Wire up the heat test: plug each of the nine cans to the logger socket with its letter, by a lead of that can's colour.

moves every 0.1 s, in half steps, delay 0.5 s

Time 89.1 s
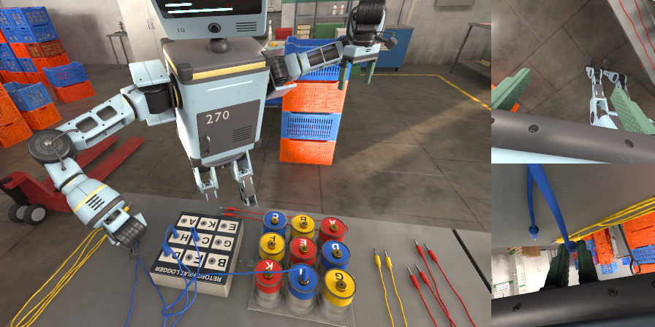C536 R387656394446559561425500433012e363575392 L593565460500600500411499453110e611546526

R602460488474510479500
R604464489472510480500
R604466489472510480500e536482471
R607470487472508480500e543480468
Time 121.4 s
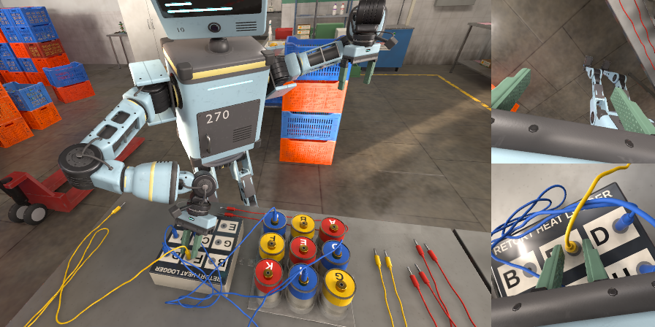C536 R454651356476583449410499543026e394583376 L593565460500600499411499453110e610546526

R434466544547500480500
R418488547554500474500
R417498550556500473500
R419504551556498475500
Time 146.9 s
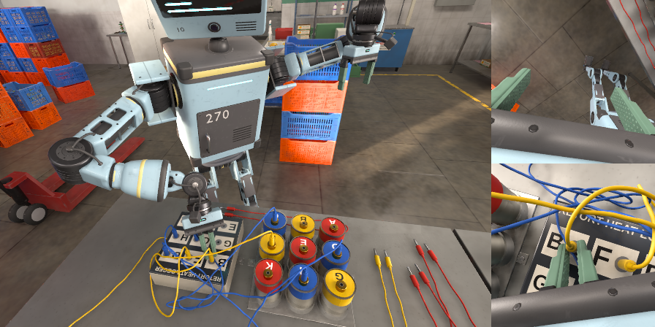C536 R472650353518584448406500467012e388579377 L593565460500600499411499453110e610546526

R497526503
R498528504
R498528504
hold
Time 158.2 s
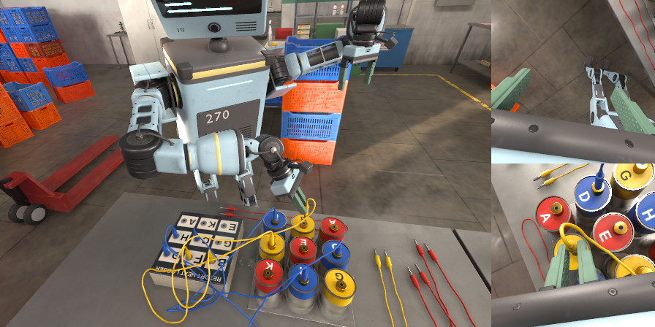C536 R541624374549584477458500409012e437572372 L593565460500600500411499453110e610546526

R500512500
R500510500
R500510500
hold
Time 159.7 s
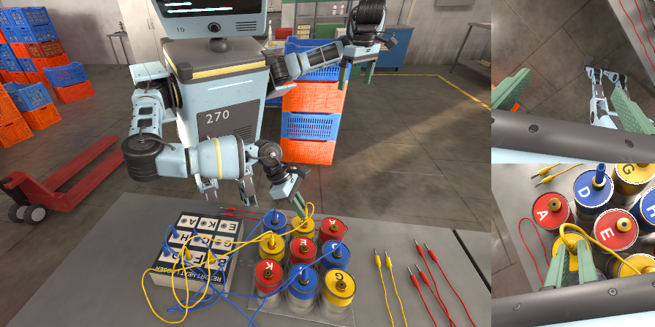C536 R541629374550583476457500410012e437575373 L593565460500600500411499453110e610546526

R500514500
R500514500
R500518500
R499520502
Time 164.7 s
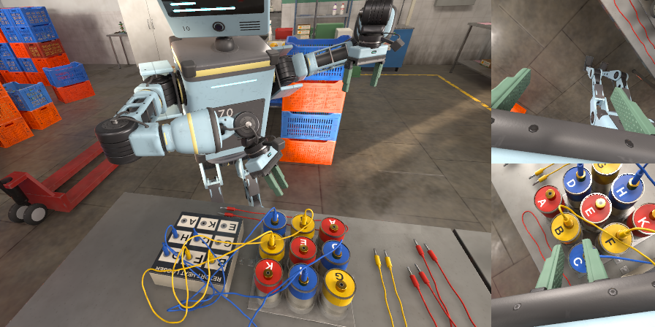C536 R523612380546584470447499415026e421566382 L596565452500600500407500464110e621546516

B492534442
B491535439
B491536436
B492538434
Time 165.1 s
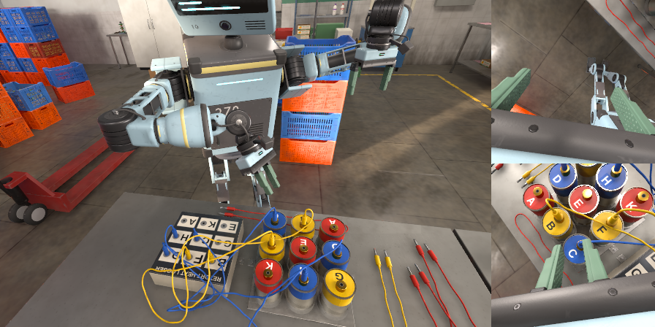C536 R516612382542583464435500424026e415566398 L599565443500600500403500478110e633546502

B492539433
B491540431
B491540430
B491540429
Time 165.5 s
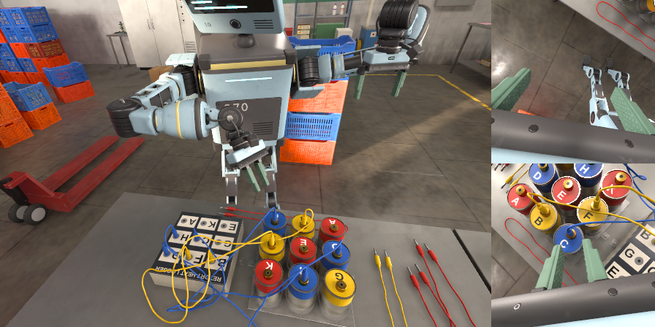C536 R508612385535583457422500437026e412566420 L601565430499600500400499496110e644546482

B491540429
B491540429
B491540430
B491540431
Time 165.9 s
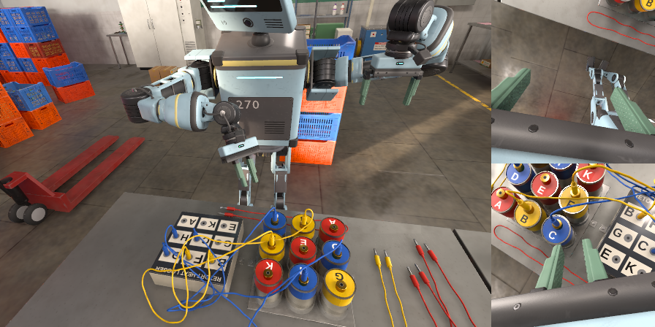C536 R500612390525583451411500454026e413566444 L600565415499600500401499516110e653546457

B491539433
B491538434
B491537436
B491535438
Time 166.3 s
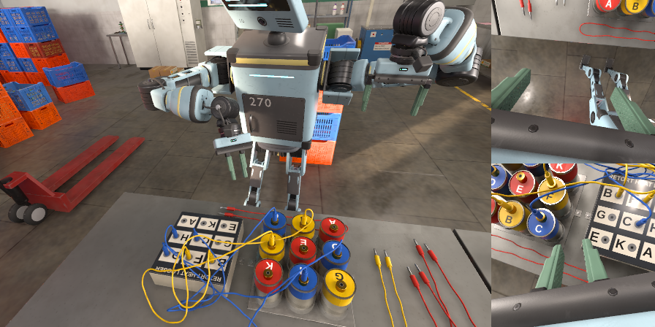C536 R492612397514583447403500474026e418566469 L595565400499600500407499537110e656546430

B492533441
B493532444
B493530448
B493528452
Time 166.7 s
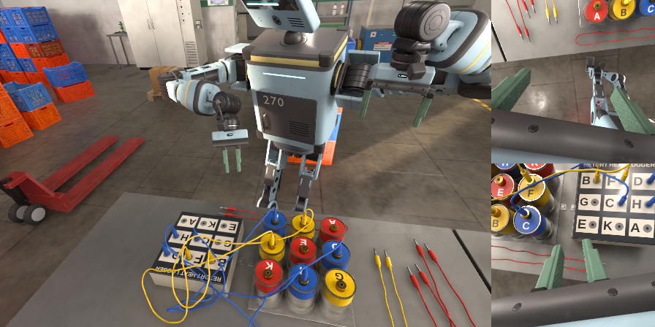C536 R487612405504583445400500494026e429566490 L588565388500600500416499555110e654546405

B493525455
B494523459
B495520464
B496518469
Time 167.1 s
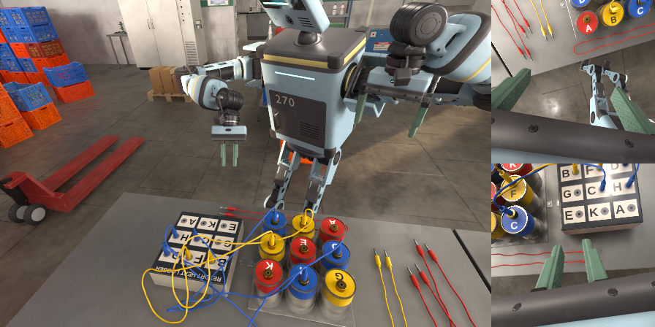C536 R484612413494583445401500511026e441566506 L581565378500600500427499568110e648546384

B496515474
B496512479
B497509484
B498506489
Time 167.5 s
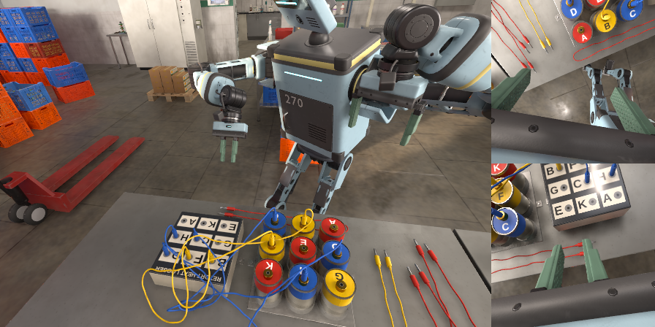C536 R482612419487583446403500523026e451566517 L574565373500600500436499577110e642546370

B499504494
hold
hold
hold
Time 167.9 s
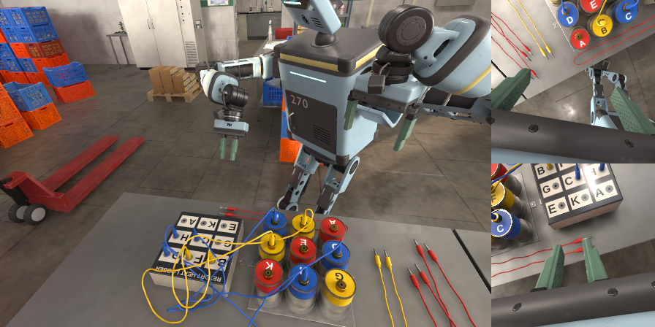C536 R482612422484583447404500530026e458566522 L570565370500600500441499581110e638546362

hold
hold
hold
R493484534505506498500
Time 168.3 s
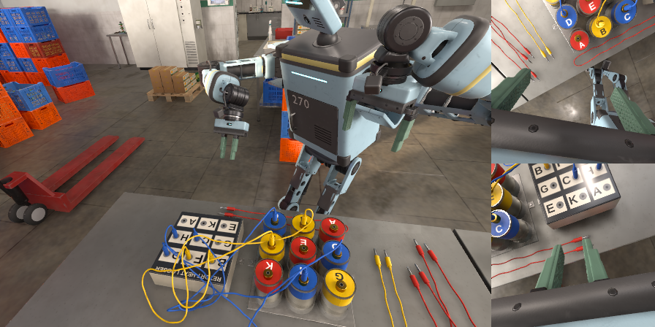C536 R482612422483583447405500531026e459566522 L570565369500600500442499581110e637546361

R485468569510512496500
R478458590513516495500
R477458599516518493500
R477456599516518493500e496462572
R479458599516518493500e500462574
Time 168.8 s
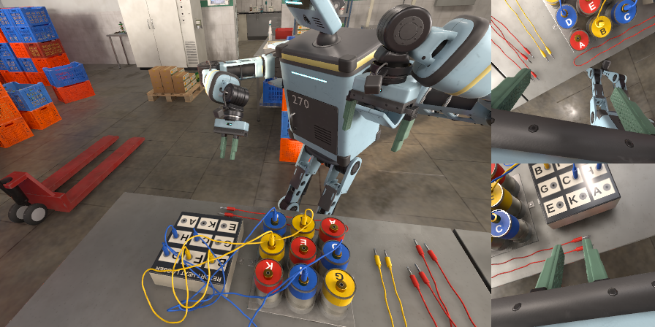C536 R482612423483584448405500531026e458565524 L570565369500600500442499581110e637546361

R479456599515518491500
R478456601515518491500
R478454601515518491500
R481456600515518491500
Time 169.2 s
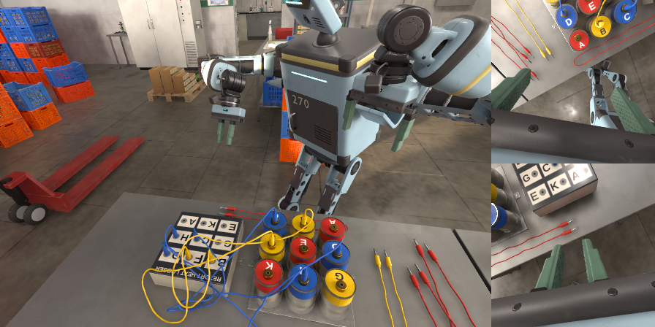C536 R477603442481589458409500542026e457558539 L570565369499600500442499581110e637546361

R479456599515518489500
R479456599515518489500e522482572
R479454599513518488500
R481454600513518488500
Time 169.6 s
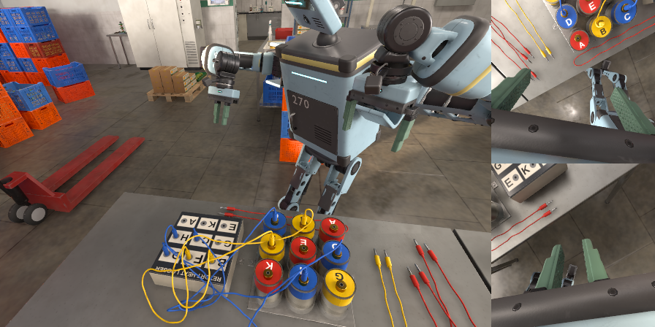C536 R472593464481594470416500554026e458553555 L570565369499600500442499581110e637546361

R481454600513520488500
R481456600513520488500
R481456600512518487500
R480456596512518487500
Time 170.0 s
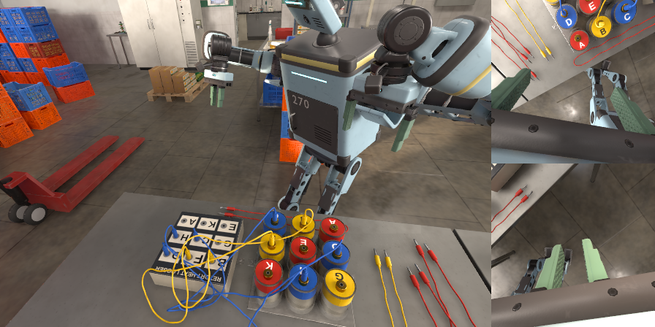C536 R468584485485597482423500564026e463550571 L570565369500600500442499581110e637546361

R483464577508514490500e524494536
R489474558507510492500e523488533
R491478548505508493500e525476530
R493482534504506495500
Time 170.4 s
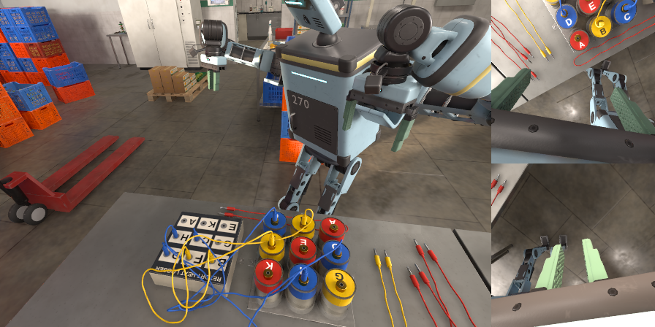C536 R463574506492599493433500574026e469551583 L570565369500600500442499581110e637546361

R496492516
R498502504501502498500
hold
hold
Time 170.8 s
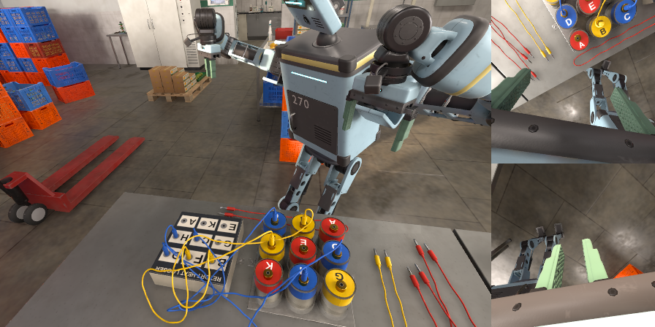C536 R460567522498600499440500580026e474548591 L570565369500600500442499581110e638546361

R500500500
hold
R498498499
Re504486500
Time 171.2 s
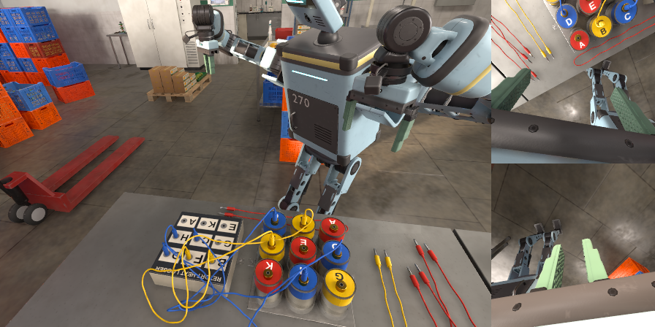C536 R460565525500600500442500582026e475548592 L570566369500600500442499581110e638545361

hold
hold
hold
hold
L494502504502500501500
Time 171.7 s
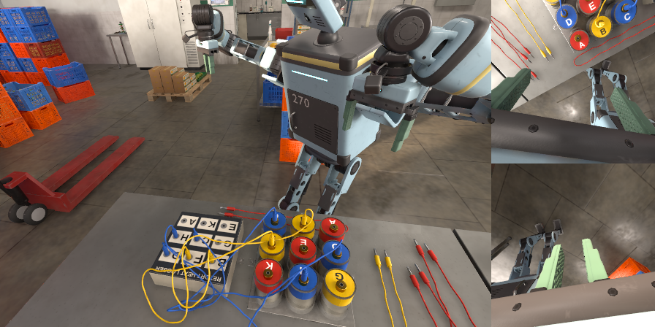C536 R459565525500600500442500582026e475547592 L570565369500600500442499581110e638545361

L484504508505498504500
L472506515508498506500
L461508521514496508500
L450510527518494509500
L441512534521492511500
L433512542525490512500
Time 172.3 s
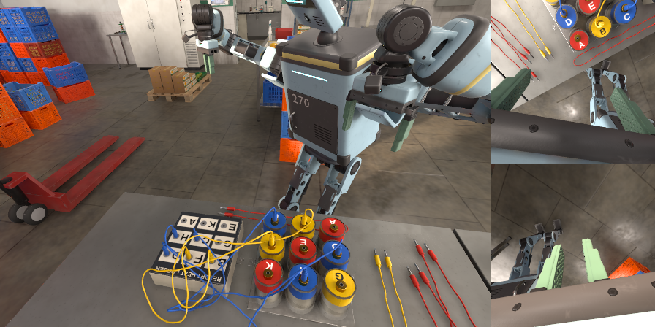C536 R459565525500600500442500582026e476547592 L569566370499600501442498581110e637545361

L424510549531486515500
L418510553535484514500e464496494
Re502494501 L410508556538480513500e459492494
L404504560541476510500e455496494
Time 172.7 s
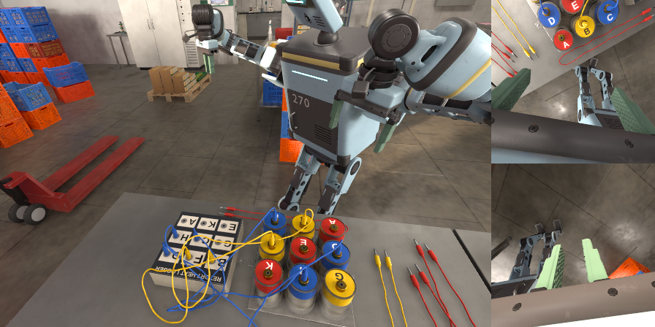C536 R459565525500600500442500582026e476547592 L560567375493599512439486578110e632545360

L400500560546472510500e450502495
L396500559548470509500e448504496
L393498556551466508500e450508497
L389498550552462504500e449508498
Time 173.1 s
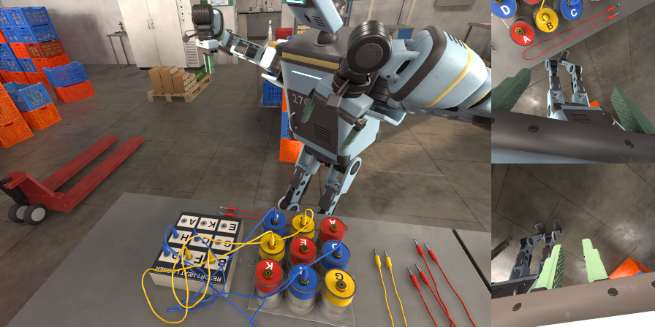C536 R459565525500600500442500582026e475547592 L543570385481592533434463565110e624544358

L388498541554460500500e446512500
L389500533555456499500e445516501
L390506522554454496500e447520502
L393508514552454495500e446520504
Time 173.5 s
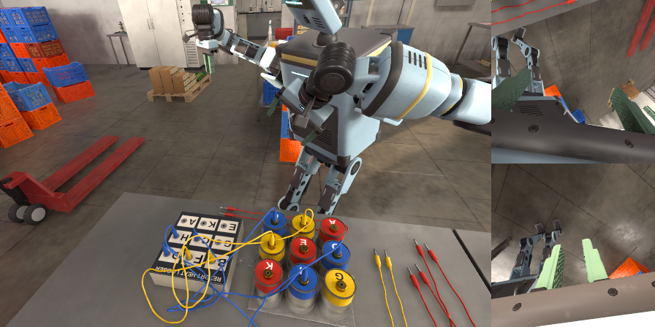C536 R459565525500600500442500582026e476546592 L521570398466576556427441534110e612545357

L396518505551454493500e446524506
L403522495547454491500e449524507
L412526488545456490500e453524509
L420536484541456489500
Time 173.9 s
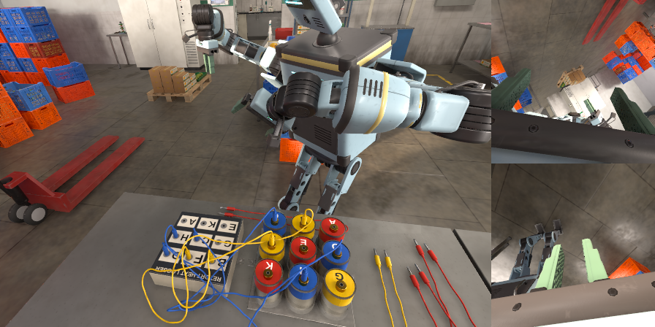C536 R459565525500600500443500582026e476546592 L497570406446551567423437486110e600547358

L428538479537458489500
L437540479534462490500
L447542476532464491500
L457540478525468491500
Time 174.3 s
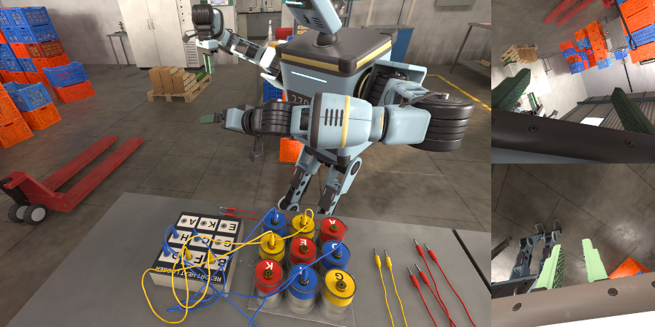C536 R459565525500600500442500582026e476546592 L475574406427531561432455442110e589553359

L465536479521472491500
L473532482518476492500
L479528487513480495500
L487520490510486497500
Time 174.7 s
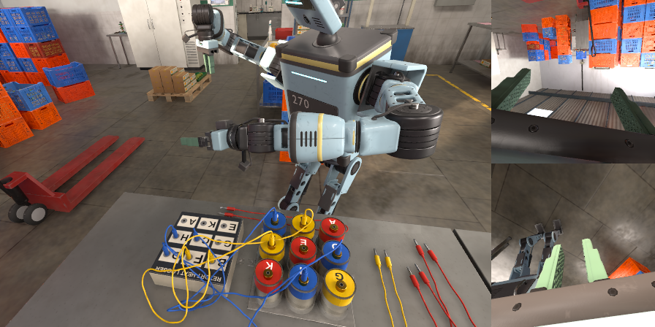C536 R459565525500600500442500582026e476546592 L460582402414523545451480415110e581558361

L493514495505492498500
hold
L500498500500500500500
L500500500
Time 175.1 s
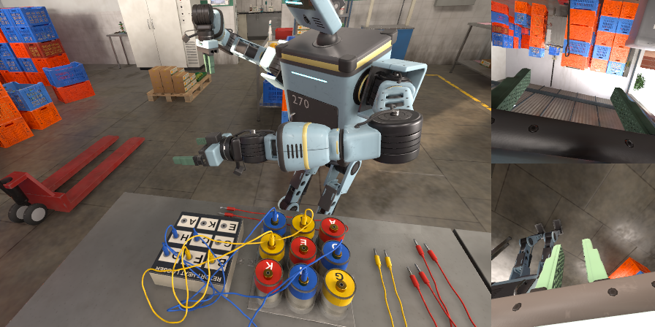C536 R459565525500600500442500582026e476546592 L453590398407522530468496405110e576560363

hold
L500502500500500500460
L516520509498500495460
L538546522496498488460
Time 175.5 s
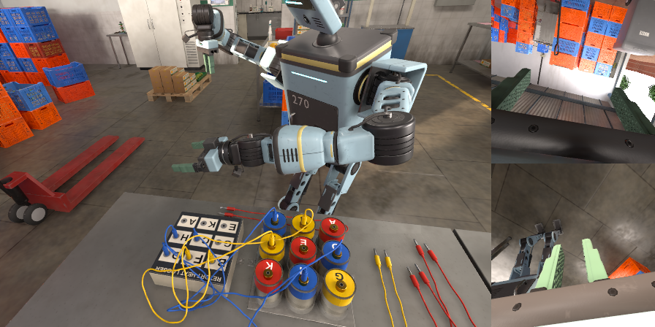C536 R459565525500600500442500582026e476546592 L452592397406522526473500404110e576561364

L554566533495496485500
L560578538496498483500
L562582538495498481460
L563580537495498481460
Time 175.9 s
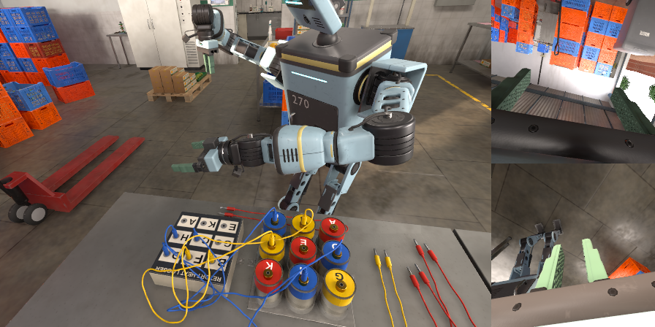C536 R459565525500600500443500582026e476546592 L452593397406523526473500404110e576561364

L565580537495498481460
L565582537496498479463e495506502
L557584536495498481500e490518504
L552590532496498483500e485532505
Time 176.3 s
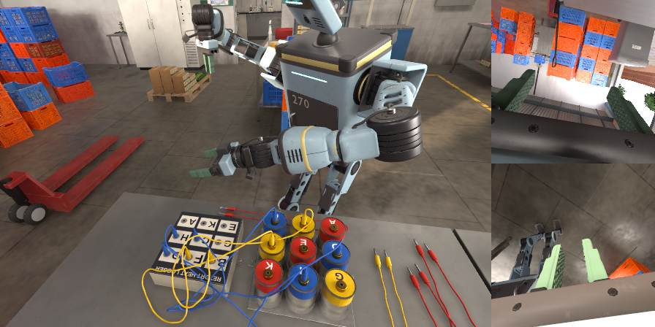C536 R459565525500600500442500582026e476546592 L464607404409534524475500403084e578558363

L540596525498498488500e487552505
L526602515499498493500
L513598510
L510602506
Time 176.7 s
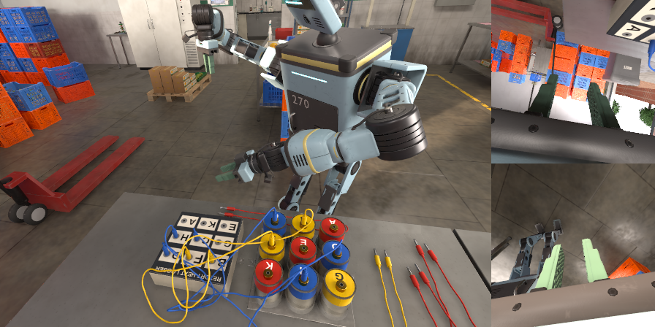C536 R459565525500600500443500582026e476546592 L477624412415548521477500403027e577559363

L507586505
L504564502
L502538501
hold
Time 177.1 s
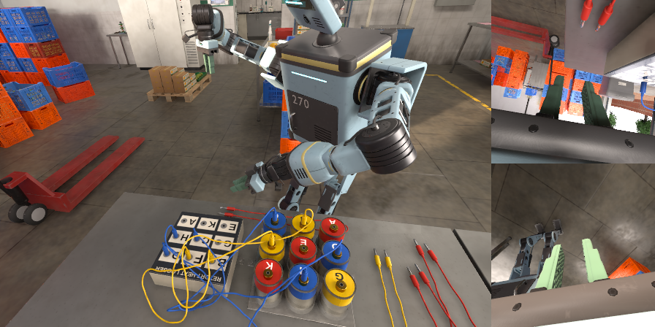C536 R459565525500600500443500582026e476546592 L485645417418554518478500402026e575574365

L500502500
hold
L500500500500500500496
L490506498500498500500
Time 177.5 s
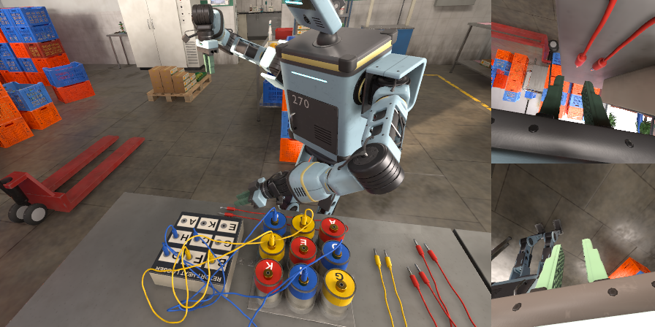C536 R459565525500600500442500582026e476546592 L486663418418554518478500402026e576586367

L476516495501494498500
L469522496
L471520501
L481514505
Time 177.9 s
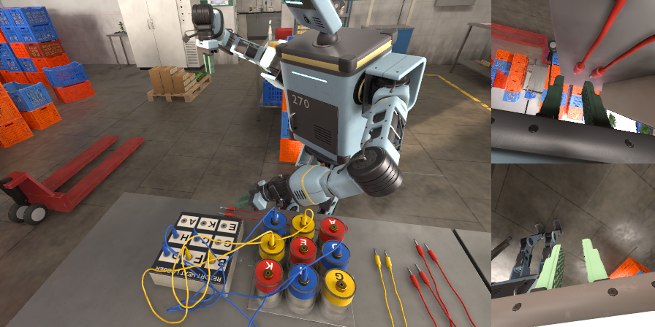C536 R459565525500600500442500582026e476546592 L486663418418554518478500402026e576587367

L493510501
L500510500
L500514500
L500510500
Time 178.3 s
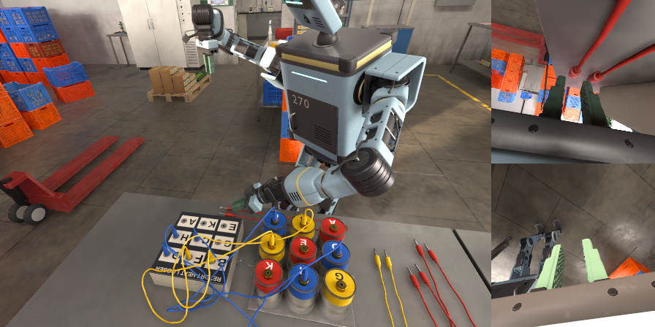C536 R459565525500600500443500582026e476546592 L481667417418555517480500402022e572590370

hold
hold
L500504500
L500506500
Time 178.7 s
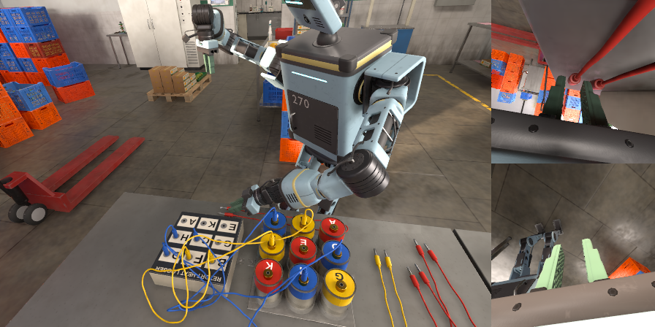C536 R459565525500600500442500582026e476546592 L480670418418555517480500402022e572592371

hold
L500506500
hold
hold
L500504500500500500478
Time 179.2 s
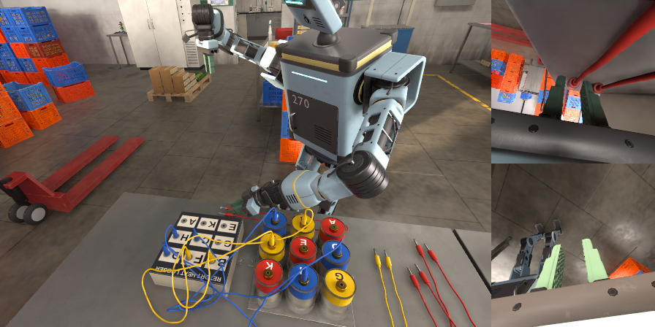C536 R460565525500600500442500582026e476546592 L480670418418555516480500402022e572593371

L498496499501496498500
L496470494501484492500
L493440486499472487500
L492432477498458480500
L495444474500448474500
L495450474503444471500e442420530
L495452474505444472500
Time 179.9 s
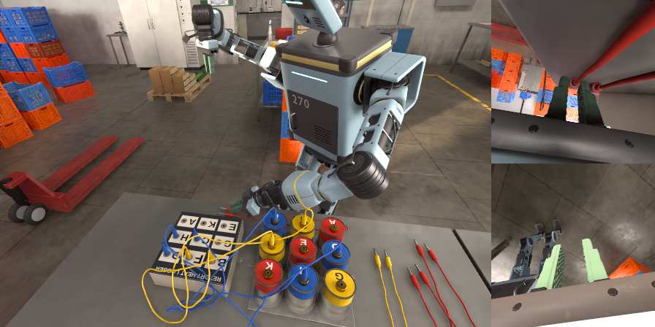C536 R459565525500600500442500582026e476546592 L480670417418555514483501401012e570590371

L496452477507444473500
L496450477510444476500
L498448480512444477500
L497450481515444478500
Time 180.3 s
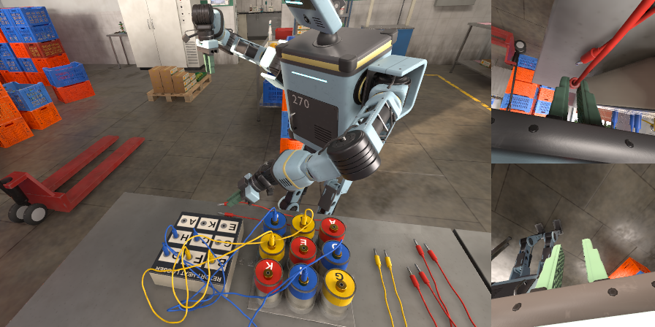C536 R459565525500600500443500582026e476546592 L478656412427567489516501401012e560572375

L498450484517444479500
L497450486518444482500
L496452488521444485500
L495460487522444488500
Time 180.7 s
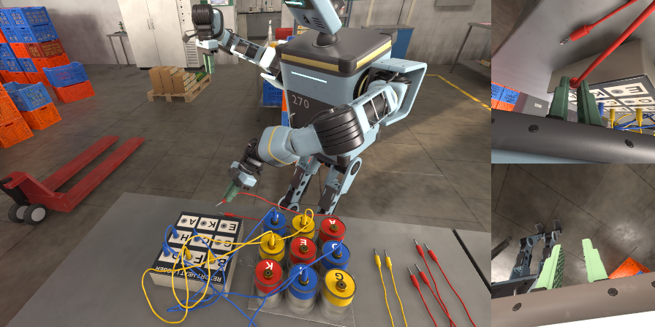C536 R459565525500600500442500582026e476546592 L477646407450580468554501416012e553562381

L495470487523444490500
L494480489525446491500e488502514
L493486491524446495500
L489486489525446497500
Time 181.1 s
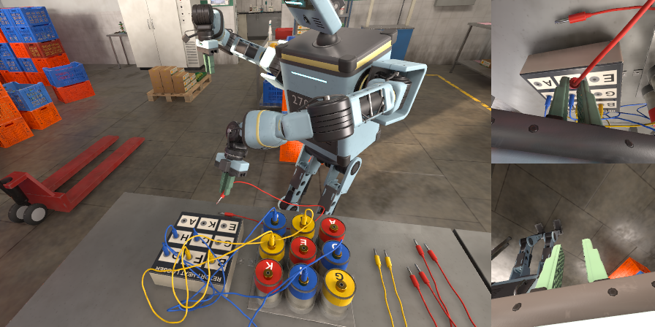C536 R459565525500600500442500582026e476546592 L476634404477590464584500446012e549558385

L489492491526444500500
L489492491524444504500
L489494491524446505500
L485494489525446508500
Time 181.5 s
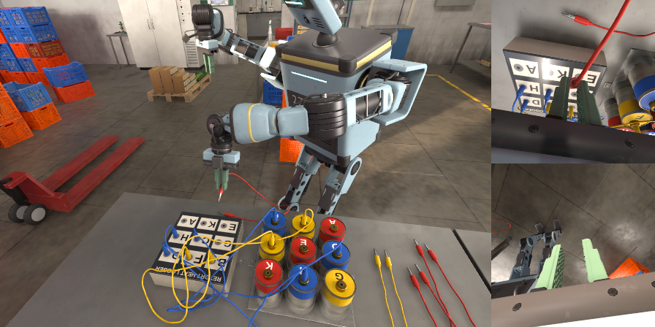C536 R459565525500600500442500582026e476546592 L475628401496597476599500485012e547559387

L485498489524444510500e513508484
L483498489521444513500
L481494488519444516500
L481496488519446516500
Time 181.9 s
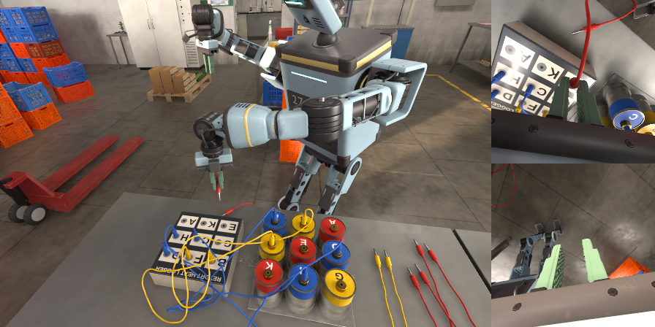C536 R459565525500600500442500582026e476546592 L473626399501600495597500526012e547562387

L481496488518446520500
L480496485515444521500e533502468
L481494484512444522500e532498470
L479494483510444523500e530498474
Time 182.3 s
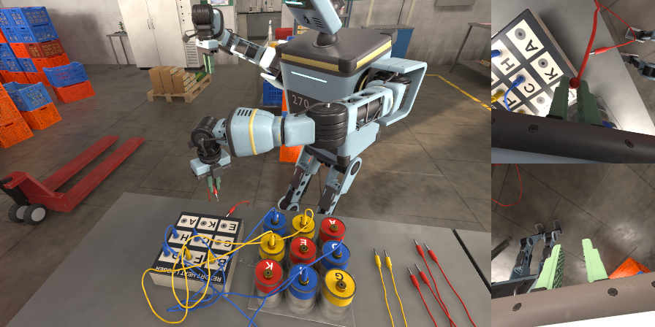C536 R459565525500600500443500582026e476546592 L469626397492599510578500563012e551564383

L480498481507444525500e527498476
L480502479505446524500
L484530481504452523500
L486560486501460518500
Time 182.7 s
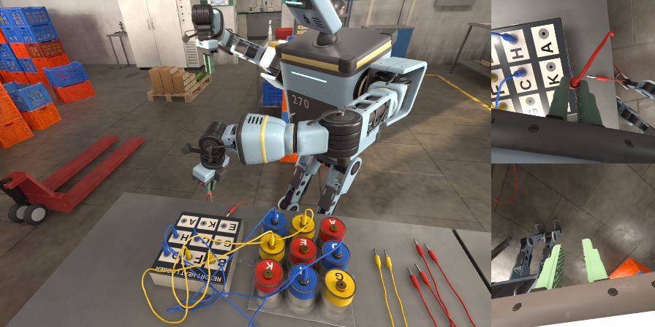C536 R459565525500600500442500582026e476546592 L465625394472595514545500589012e557565376

L493568491500476511500
L497556497
L500532500
L500510500
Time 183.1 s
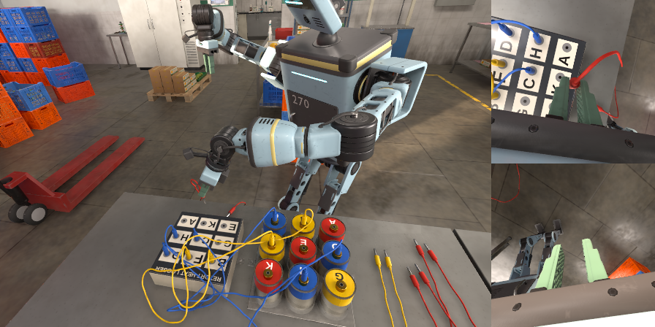C536 R459565525500600500442500582026e476546592 L461625390451587503507500600012e562566372

hold
hold
hold
hold
